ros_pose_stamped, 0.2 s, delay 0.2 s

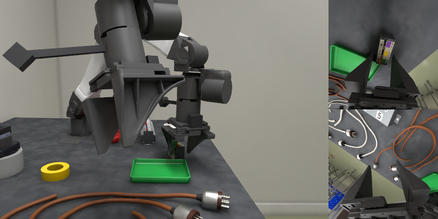R 332 -203 160, 27 -29 -92, -67 62 -40, 66. L 404 134 29, 0 0 -100, 91 42 0, 48. Camera 426 -495 264, -10 97 -20, 99 11 3
right_pose: {position: {x: 0.3322, y: -0.2031, z: 0.1604}, orientation: {x: -0.388, y: 0.899, z: -0.192, w: 0.070}}
right_gripper: {position: 0.0660}
left_pose: {position: {x: 0.4043, y: 0.1342, z: 0.0286}, orientation: {x: 0.538, y: 0.843, z: -0.001, w: 0.002}}
left_gripper: {position: 0.0477}

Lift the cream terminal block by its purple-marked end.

right_pose: {position: {x: 0.3323, y: -0.2031, z: 0.1604}, orientation: {x: -0.389, y: 0.898, z: -0.193, w: 0.070}}
left_pose: {position: {x: 0.4037, y: 0.1335, z: 0.0274}, orientation: {x: 0.538, y: 0.843, z: -0.003, w: 0.002}}
left_gripper: {position: 0.0197}
